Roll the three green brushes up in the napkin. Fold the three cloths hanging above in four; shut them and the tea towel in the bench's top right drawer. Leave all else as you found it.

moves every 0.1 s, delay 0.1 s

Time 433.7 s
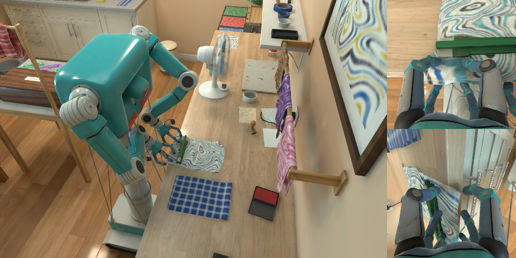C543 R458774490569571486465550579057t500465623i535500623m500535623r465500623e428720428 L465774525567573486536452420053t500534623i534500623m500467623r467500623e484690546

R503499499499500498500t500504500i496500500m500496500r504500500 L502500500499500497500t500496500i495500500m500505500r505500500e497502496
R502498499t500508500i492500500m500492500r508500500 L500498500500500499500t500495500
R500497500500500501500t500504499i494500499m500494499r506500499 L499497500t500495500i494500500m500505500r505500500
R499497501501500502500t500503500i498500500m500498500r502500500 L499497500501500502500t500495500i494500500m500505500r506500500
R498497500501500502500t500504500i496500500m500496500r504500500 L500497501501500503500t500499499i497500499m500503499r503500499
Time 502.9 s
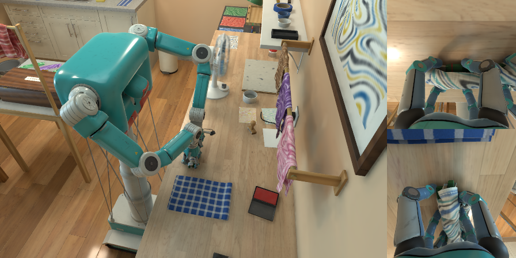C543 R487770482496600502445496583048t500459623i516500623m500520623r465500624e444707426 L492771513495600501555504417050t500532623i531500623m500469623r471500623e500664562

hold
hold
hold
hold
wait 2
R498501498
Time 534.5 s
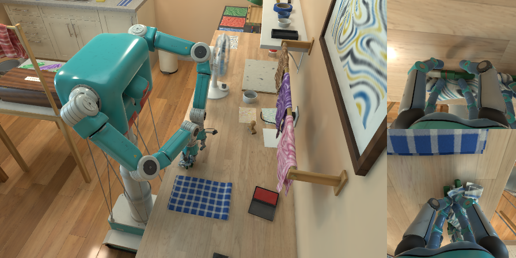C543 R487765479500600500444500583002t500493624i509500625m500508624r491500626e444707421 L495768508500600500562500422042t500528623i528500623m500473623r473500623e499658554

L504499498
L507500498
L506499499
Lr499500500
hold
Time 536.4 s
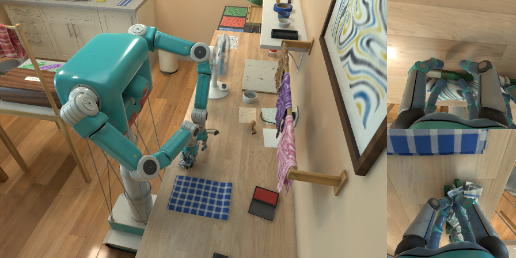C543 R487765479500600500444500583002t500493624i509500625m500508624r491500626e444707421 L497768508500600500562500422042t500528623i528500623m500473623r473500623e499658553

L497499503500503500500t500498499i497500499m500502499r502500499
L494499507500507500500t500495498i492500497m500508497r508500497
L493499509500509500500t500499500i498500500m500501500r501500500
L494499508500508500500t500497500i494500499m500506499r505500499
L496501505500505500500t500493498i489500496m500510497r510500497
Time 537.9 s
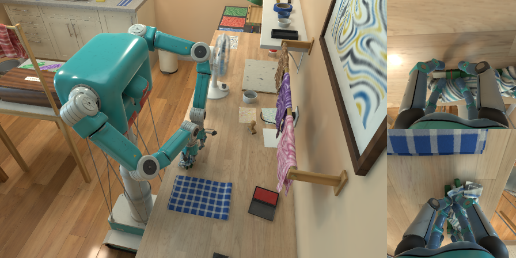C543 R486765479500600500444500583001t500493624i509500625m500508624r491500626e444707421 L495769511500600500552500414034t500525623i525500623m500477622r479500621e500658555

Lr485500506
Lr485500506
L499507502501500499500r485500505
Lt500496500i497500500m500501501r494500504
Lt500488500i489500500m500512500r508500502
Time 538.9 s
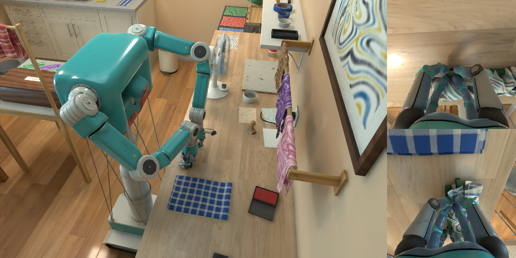C543 R486764479500600500444500583001t500493624i509500625m500508624r491500626e444707421 L494770511500600500551500414016t500513622i513500621m500484622r489500620e500658555

hold
hold
Lt500495498i494500497m500509496r501500500
Lt500494497i493500496m500509496r502500499
Li492500496m500510496r503500499
hold
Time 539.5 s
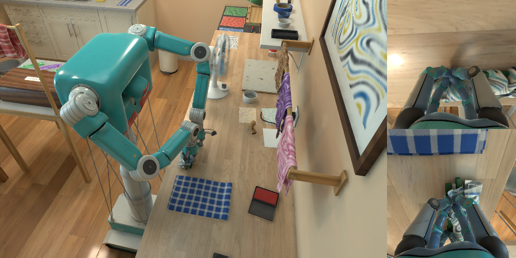C543 R486764479500600500444500583001t500493624i509500625m500508624r491500626e444707421 L495770512500600500551500414005t500509621i507500619m500490619r497500617e500658555

Lt500493497
Lr504500498
Lt500493496m500511495
Li491500495
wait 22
L500503501
L501502504
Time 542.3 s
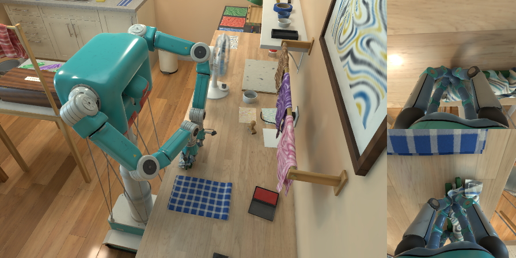C543 R486764479500600500444500583001t500493624i509500625m500508624r491500626e444707421 L495770512500600500551500414004t500509621i506500619m500491620r497500617e500658555

L502502506
L502501507t500493496
L502501508
L502501509
L502501510t500503502i506500504m500496504r492500506
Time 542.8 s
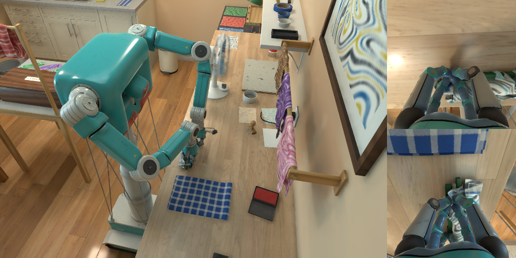C543 R486764479500600500444500583001t500493624i509500625m500508624r491500626e444707421 L496770514500600500551500414003t500508621i506500620m500492619r497500617e500658557

L502501510t500501500i501500501m500499501r495500503
L502501510t500495498i494500497m500505498r501500500
L502501510t500501501i503500501m500496503r495500503
L502501509i504500502m500495504
L502501509m500494504
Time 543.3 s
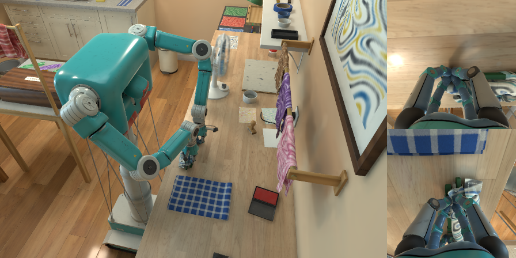C543 R487764479500600500444500583001t500493624i509500625m500508624r491500626e444707421 L497770518500600500551500414005t500510622i509500622m500492621r492500620e501657560

L502502510r495500503
L502501510m500499500
Lm500501499r494500504e501504507
L499501503
Lm500501500r494500503
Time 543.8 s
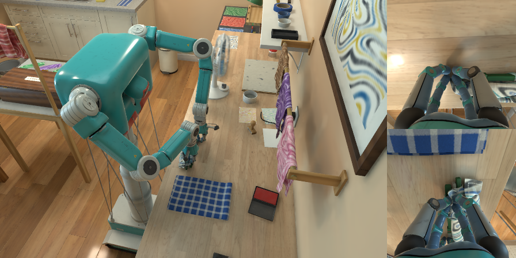C543 R487765479500600500444500583001t500493624i509500625m500508624r491500626e444707421 L499771522500600500552500414010t500511623i511500623m500488623r490500622e501657563

Lr495500503
hold
L499499500
Lr497500501
hold
hold
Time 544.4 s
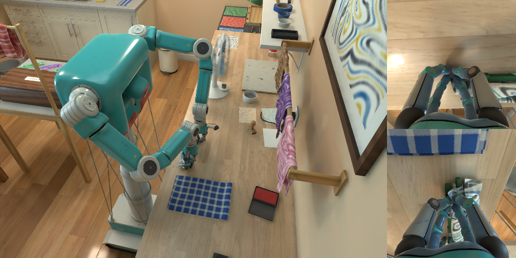C543 R487765479500600500444500583001t500493624i509500625m500508624r491500626e444708421 L498771522500600500552500414009t500511623i511500623m500488623r488500624e502657564

hold
hold
Lr498500500
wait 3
Lr499500500
hold
Lr500500501
Lr501500500
Lr502500500
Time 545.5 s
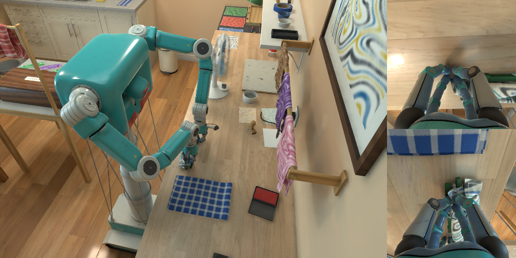C543 R487765479500600500444500583001t500493624i509500625m500508624r491500626e444708421 L498771522500600500552500414009t500511623i511500623m500488623r487500624e502657564

hold
hold
hold
hold
hold
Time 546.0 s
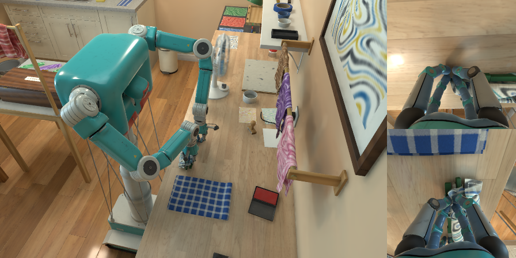C543 R487765479500600500444500583001t500493624i509500625m500508624r491500626e444708421 L498771522500600500552500414009t500511623i511500623m500488623r488500623e502657564

hold
hold
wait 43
L500496500t500502500i502500500m500498500r498500500
L500494499t500507500i507500500m500493500r493500500
L500493498t500507500
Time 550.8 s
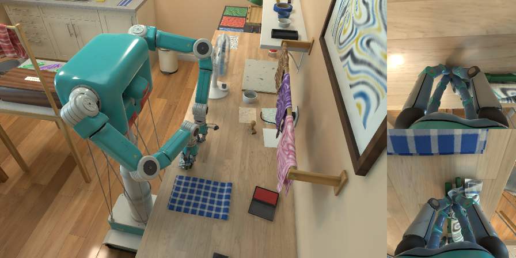C543 R487765479500600500444500583001t500493624i509500625m500508624r491500626e444708421 L498770522500600500552500414010t500512623i512500623m500488623r488500623e502657564

L499493498500499500500
L499493498r496500500
L499493497t500504500i504500500m500496500r494500500
L497495491t500508500i509500500m500491500r487500500
L495497485m500492500r486500500
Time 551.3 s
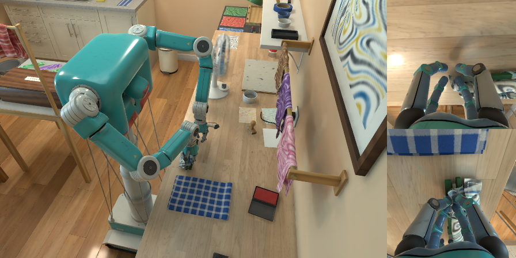C543 R487765479500600500444500583001t500493624i509500625m500508624r491500626e444708421 L499768521500600500552500415025t500519623i519500623m500481623r482500623e502655564

L494499481r487500500
L494499480r489500501
L493499480r489500502
L493498481r488500503
L494500486r487500504
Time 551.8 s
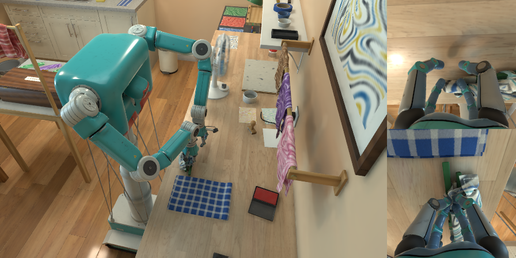C543 R487765478500600499445501583001t500494624i509500625m500508624r491500626e444707421 L496767513500600501552501415039t500526623i527500623m500473623r477500620e501657558

L496502492r486500504
L497503496r486500504
L498503498
L498504498
L499504498r492500502
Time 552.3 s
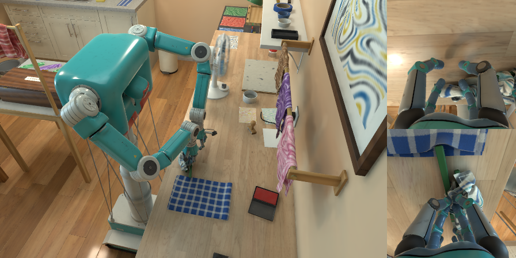C543 R487764479500600499445501583001t500494624i509500625m500508624r491500626e444707421 L495769510500600501552500415040t500526623i527500623m500473623r470500623e500659555

L500502499r495500501
L502500499r497500501
L504500499r499500500
R499499501 L505500499r500500501
L504500499r501500500
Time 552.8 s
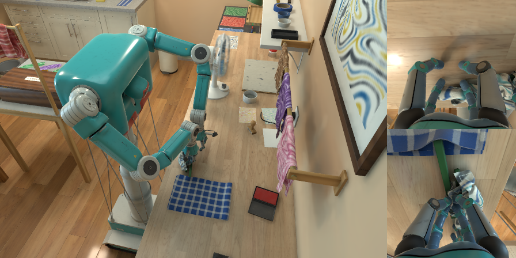C543 R487764479500600500444500583001t500494624i509500625m500508624r491500626e444707421 L496770509500600500552500415040t500526623i527500623m500473623r467500625e499660555

L504500499r502500500
L504500499r502500499
L504500500r503500499
L504500500
L504500500r502500500
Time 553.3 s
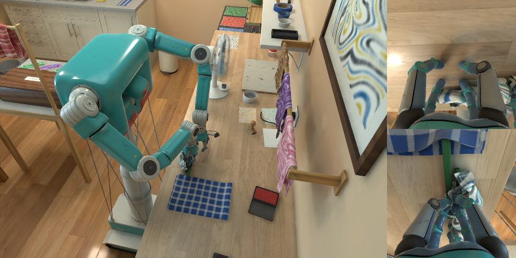C543 R486764479500600500444500583001t500494624i509500625m500508624r491500626e444708421 L498771509500600500552500415040t500526623i527500623m500473623r470500624e499661555

Lr502500500
Lr502500500
L500500500r502500500
Lr502500500
hold
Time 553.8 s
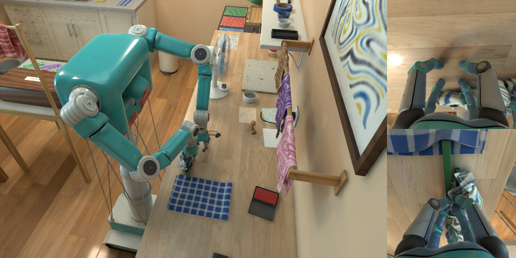C543 R486764479500600500444500583001t500494624i509500625m500508624r491500626e444708421 L500771508500600500552500415040t500526623i527500623m500473623r472500623e499662556

hold
Lr502500499
hold
hold
Lr499500500
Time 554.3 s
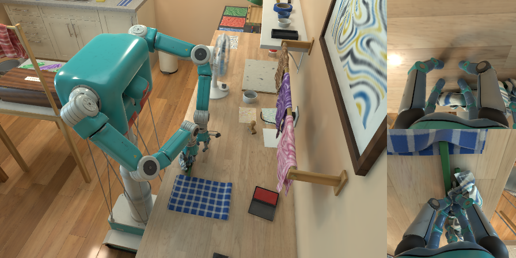C543 R486764479500600500444500583001t500494624i509500625m500508624r491500626e444708421 L500771508500600500552500415040t500526623i527500623m500473623r474500623e499662556

hold
hold
hold
hold
Rr523500486 L499496500
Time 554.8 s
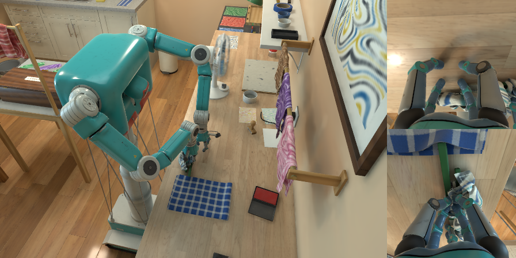C543 R486764479500600500444500583001t500494624i509500625m500508624r491500626e444708421 L500771508500600500552500415040t500526623i527500623m500473623r474500623e499662555

Rt500508494i484500490m500487492r517500489 L499493500
Rt500497498i498500495m500499497r503500495 L500492500
Rt500489499i508500497m500509499r492500497 L500492500
Rt500488500i509500498m500511500r490500498 L499491500
R499498500t500490501i510500500m500512501r490500500 L499491500
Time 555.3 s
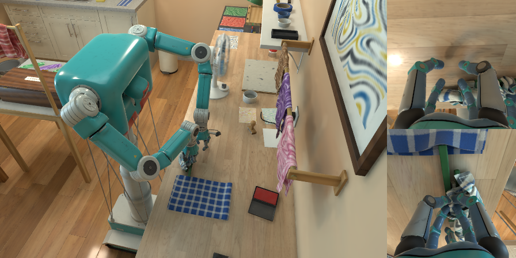C543 R487765479500600500444500583011t500487622i512500622m500512622r488500623e444708421 L500768508500600500552500415040t500526623i527500623m500473623r474500623e500660556

Rt500496501i505500501m500506501r495500501 L499491500
R499497499t500496500i505500500m500505500r495500500 L499491500t500502500i502500500m500498500r498500500e501493500
R499492495t500495500i505500500m500504500r495500500 L497491501500499500500e501492500
R498486490t500496500m500504500 L495491502t500502500e501490500
R497483488 L494490502500499500500
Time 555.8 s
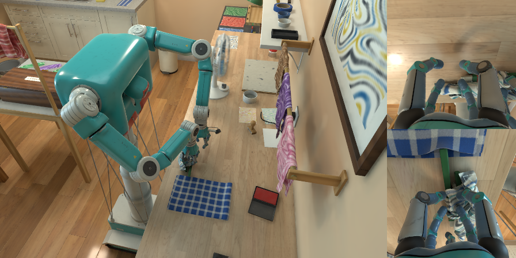C543 R486762478500600500444500583031t500477623i522500623m500522623r478500623e444707420 L499764509500600500553500415043t500528623i528500623m500472623r472500623e500656556

R496483486t500496500i504500500m500504500r496500500 L494489502500499500500
R495487482t500497500 L494490502500499500500
R494492475 L494491502500499500500
R493493472 L493490502500499500500
R494494473 L494490502500499500500
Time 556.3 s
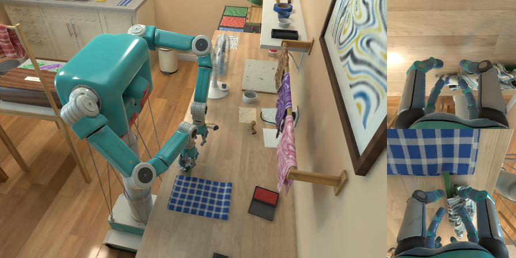C543 R484756467500600500444500583039t500474623i526500623m500526623r474500623e442706411 L496759510500600500554500416044t500529623i529500623m500471623r472500623e501651557

R496496484 L496494502
R498498495 L498497501
R499498500
hold
R500499500501500500500t500504499i497500500m500496500r504500500 L499499499m500501500
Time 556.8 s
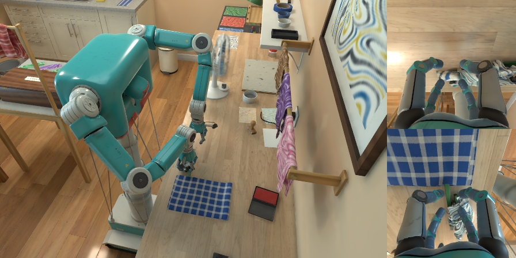C543 R483755462500600500444500583039t500473623i526500623m500526623r474500623e439704405 L495757510500600500555500417044t500529623i529500623m500471623r472500623e501649558

R501502501507501499500i497500499m500496499r504500499 L497500495498500501500t500496499i495500499m500506498r505500499
R501505502513502498500t500507498i491500497m500491497r509500497 L494502490495500501500t500498500i498500500m500502500r501500500
R501506502515502497500t500501500i499500500m500499500r501500500 L492502488494500501500t500496499i494500499m500506499r505500499
R502505502516502497500t500503499i495500499m500494499r506500499 L491502488495500501500t500501501i501500501m500499501r499500501
R503505503516502497500t500498501i502500502m500502502r498500502 L493502488495500501500t500501501i501500501
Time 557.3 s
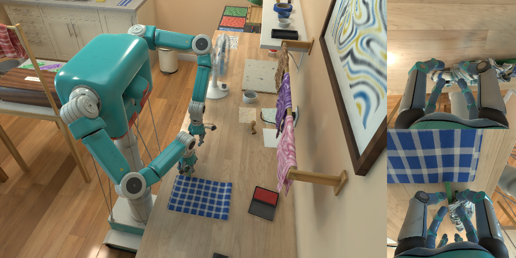C543 R484757463503598518446486583028t500479622i521500621m500521622r479500622e434706401 L493759506499600494555495417036t500526623i525500622m500476622r475500622e501650557

R502506503516502497500t500502499i497500499m500497499r503500499 L494502488494500501500
R502506502516502497500t500498501i502500501m500503501r497500501 L493502488494500501500i501500500
R502506502517501497500i502500501 L492502488494500501500
R502506502516501497500 L493502489495500501500
R501506501515502497500 L494503490495500501500
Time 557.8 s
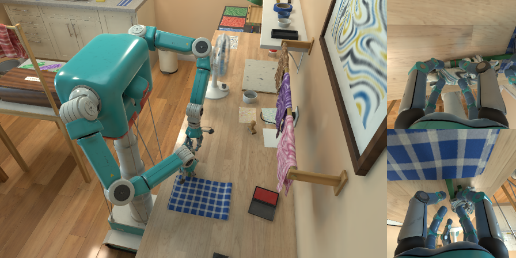C543 R486761465508588547447464577030t500478623i522500623m500521623r479500623e424710398 L489760499497599483555488418040t500527624i527500623m500474623r473500623e501654557

R501506501509502498500 L495504492
R500505501503501499500 L497504495
R500505501 L499504497
R499505501 L499505498
R499505501 L498506498
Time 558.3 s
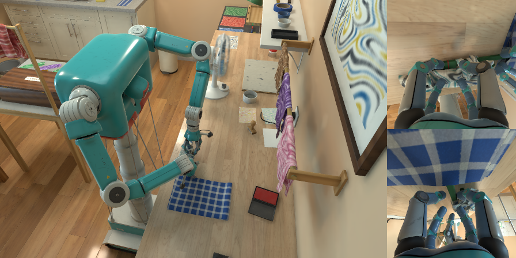C543 R486764465511582556448457574031t500477623i522500623m500522623r478500623e419713398 L488763496496598480555486418040t500527624i527500623m500474623r473500623e500658556

R499505500 L498505498
R499506500 L499505498e498504495
R499505501 L499505498e498503496
Le499503499
Lm500499500
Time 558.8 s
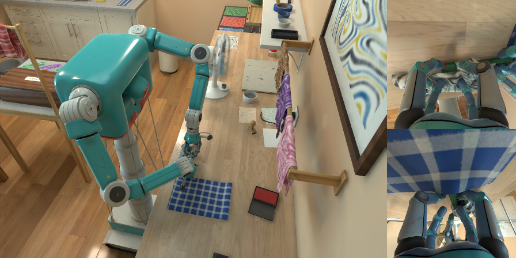C543 R486768466511582556448457574031t500477623i522500623m500522623r478500623e419713399 L488766494496598480555486418039t500527624i527500623m500475623r473500623e499660554

hold
Lm500498501
Lm500497501
hold
hold
Lm500497501
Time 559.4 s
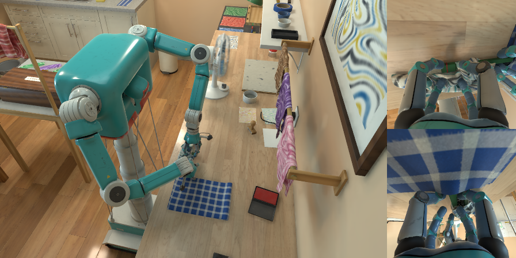C543 R486768466511582556448457574031t500477623i522500623m500522623r478500623e419713399 L488766494496598480555486418039t500527624i527500623m500475623r473500623e499661554

hold
Lm500496502
hold
hold
hold
hold
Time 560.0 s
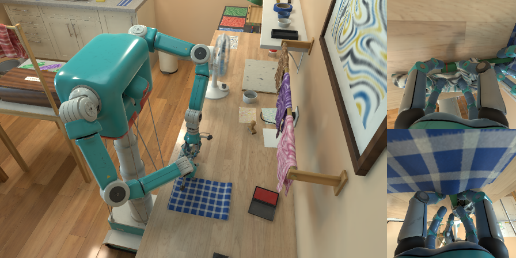C543 R486768466511582556448457574031t500477623i522500623m500522623r478500623e419713399 L488766494496598480555486418040t500527624i527500623m500474623r473500623e499660554

Lm500496501
hold
hold
hold
Lm500495501
hold
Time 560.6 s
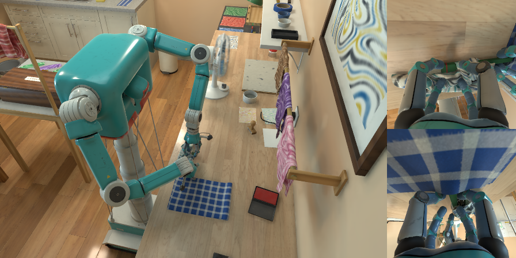C543 R486768466511582556448457574031t500477623i522500623m500522623r478500623e419713399 L488766494496598480555486418040t500527624i527500623m500474623r473500623e499660554

hold
hold
Lm500496502
hold
hold
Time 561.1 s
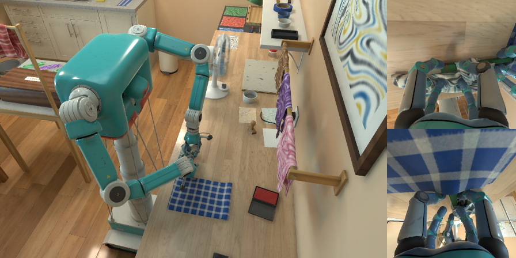C543 R486768466511582556448457574031t500477623i522500623m500522623r478500623e419713399 L488766494496598480555486418041t500527624i527500623m500473623r473500623e499660554

hold
hold
hold
hold
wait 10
Lm500495501
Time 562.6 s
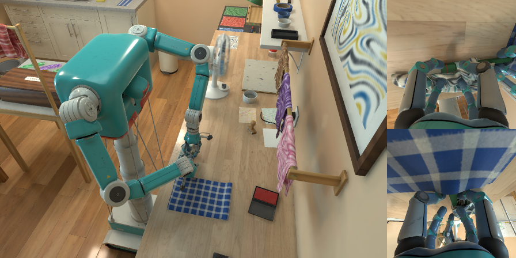C543 R486768466511582556448457574031t500477623i522500623m500522623r478500623e419713399 L488766494496598480555486418040t500527624i527500623m500473623r473500623e499660554

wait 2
Rt500504500i496500500m500497500r503500500 Lt500495500i496500500m500502501r504500500
R499499500m500496500r504500500 Lt500494499i495500500m500504500r505500500
Rt500505500i495500500m500496500r504500500 Lt500494499i495500500m500505500r505500500
Rt500504500i495500500m500495500r504500500 Lt500494500i495500500m500505500r505500500
Rt500504500i495500500m500496500r504500500 Li495500500m500505500r505500500
